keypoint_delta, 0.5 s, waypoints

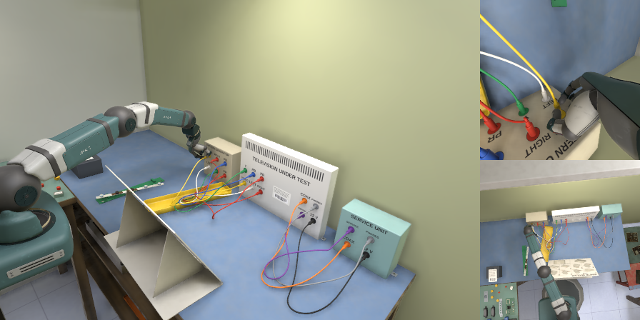R -119 613 1300, 75 65 15, -60 57 56, 6, tips 19 31 106, 19 61 108, 7 44 63. Base. Camera 720, 2 43 90, 100 -5 0

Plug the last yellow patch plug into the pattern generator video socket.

R493513486512479521507485526t499498500i499503499m500499510 B500500500
